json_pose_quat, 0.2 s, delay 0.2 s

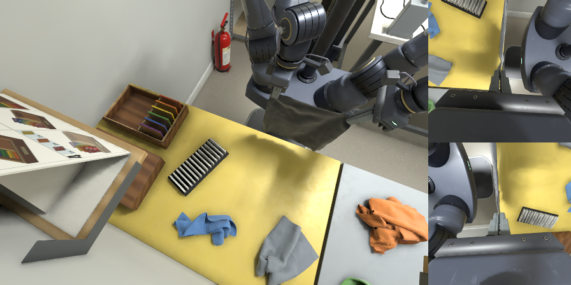R 307 -87 294, 0 0 -100, 100 0 0, 2. L 308 139 293, 1 -43 -91, -100 0 0, 2. Base. Camera 740 -70 801, -36 -21 -91, -43 90 -4
{"right": {"position": [0.307, -0.087, 0.294], "rotation": [0.002, -0.708, -0.706, 0.000], "gripper": 0.002}, "left": {"position": [0.308, 0.139, 0.293], "rotation": [0.152, 0.691, -0.689, 0.156], "gripper": 0.002}, "base": [0.000, 0.000, 0.000]}

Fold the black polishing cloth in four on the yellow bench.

{"right": {"position": [0.272, -0.088, 0.273], "rotation": [-0.002, -0.708, -0.706, -0.001], "gripper": 0.000}, "left": {"position": [0.273, 0.140, 0.273], "rotation": [0.153, 0.690, -0.690, 0.155], "gripper": 0.000}}
